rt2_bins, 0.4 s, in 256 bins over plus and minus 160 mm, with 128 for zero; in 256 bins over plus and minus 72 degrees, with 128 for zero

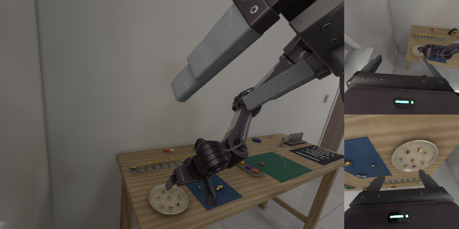R 394 -315 67, 8 -58 -81, 99 14 -1, 96. L 495 -23 414, 30 -68 -67, -94 -32 -9, 110. Camera 601 123 425, -30 -93 -23, -95 28 11

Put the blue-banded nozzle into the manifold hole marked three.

0 127 127 109 109 125 125 175 128 128 128 128 128 128 0
